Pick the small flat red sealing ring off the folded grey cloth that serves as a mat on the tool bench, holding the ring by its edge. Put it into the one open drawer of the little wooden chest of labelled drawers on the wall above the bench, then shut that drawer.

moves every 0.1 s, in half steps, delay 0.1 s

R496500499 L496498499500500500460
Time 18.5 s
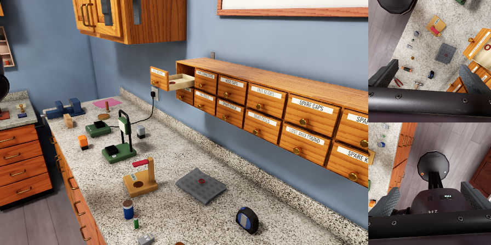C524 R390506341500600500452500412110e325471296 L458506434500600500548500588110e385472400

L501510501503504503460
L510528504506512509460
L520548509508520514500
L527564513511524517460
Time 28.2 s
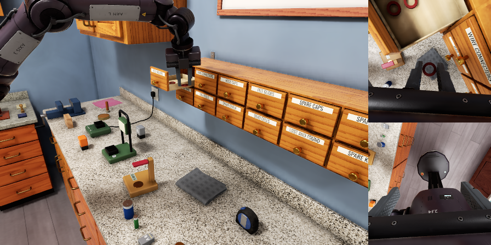C524 R390506341500600500452500412110e325471296 L501551460503595530599494508025e417492416

L462448567486484503500
L461476574487486504500
L468494562490490504500
L477500542494494503500
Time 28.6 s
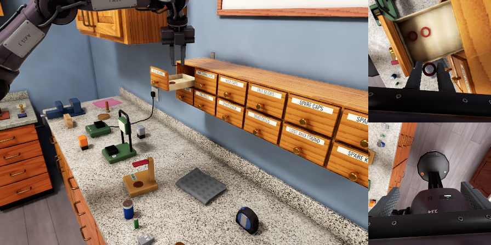C524 R390506341500600500452500412110e325471296 L493541476498598520598498521025e414493433

L486500520
L491500503
hold
hold
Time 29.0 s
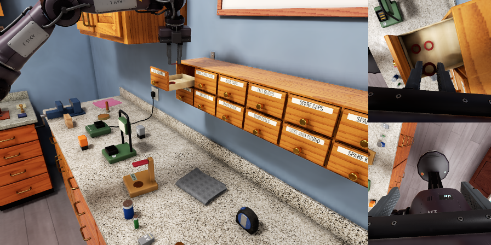C524 R390506340500600500452500412110e325471295 L492542480497598518597499522025e414493434

hold
hold
L496500501
L496500501
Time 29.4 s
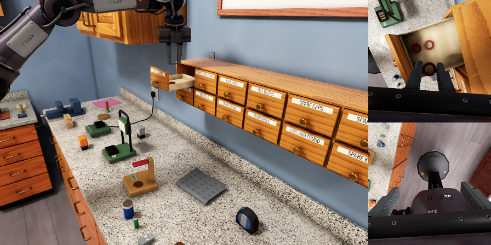C524 R390506341500600500452500412110e325471296 L492542480497598518597499522025e414494434

L497498500
hold
L494498497
hold
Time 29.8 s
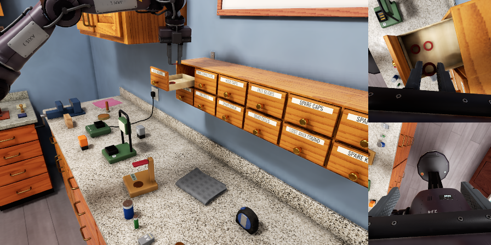C524 R390506340500600500452500412110e325471296 L492542480497598518597499522025e414494435

L496504499
L496522499499498499500
L497542497
L499558499499498501500
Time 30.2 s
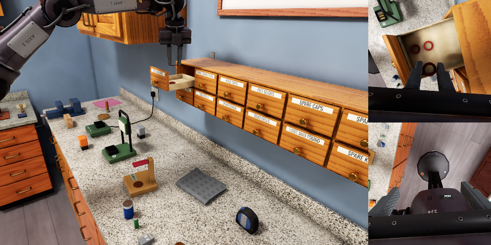C524 R390506341500600500452500412110e325471296 L492546480497598518597499523025e414494433

L499564499499498501500
L499552499497498500500
L497534497
L496522499
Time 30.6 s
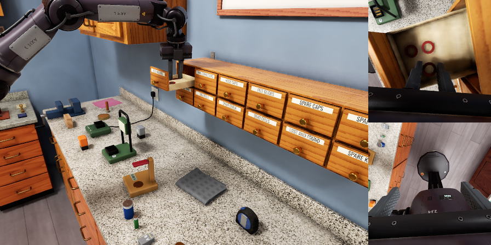C524 R391506341500600500452500412110e325471296 L493558480496599516597500524025e417496432

L496512499
L496504499
hold
hold
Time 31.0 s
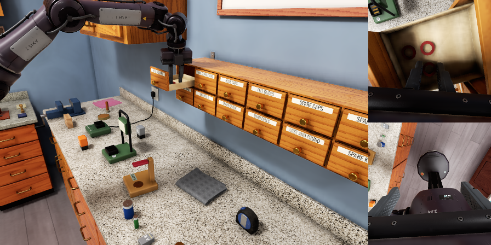C524 R390506341500600500452500412110e325471296 L493561480496599516597500524025e418497432

hold
hold
L494498497
L494496494
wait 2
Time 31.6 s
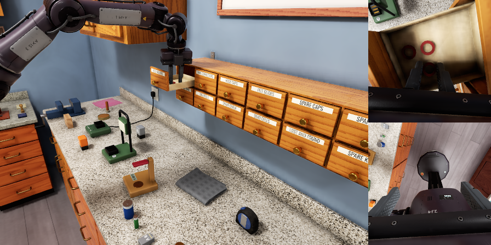C524 R390506341500600500452500412110e325471296 L493561480496599516597500524025e418497431

hold
L496498499500500500509
hold
hold
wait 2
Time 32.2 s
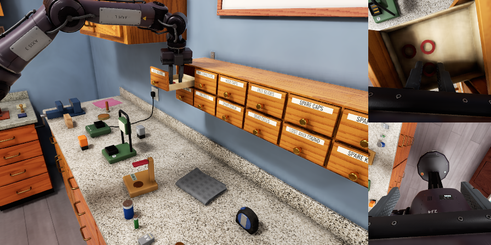C524 R390506341500600500452500412110e325471296 L493561480496599516597500524033e418497431

hold
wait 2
L496476499497498497500
L496450499496496493500
L497428497493492490500
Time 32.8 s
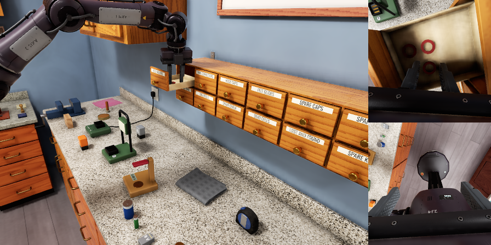C524 R391506341500600500452500412110e325471296 L493558480497599515597499525034e416495433

L492416494493488490500
L473430487493488493500
L454454475493488496500
L430476462492484500500
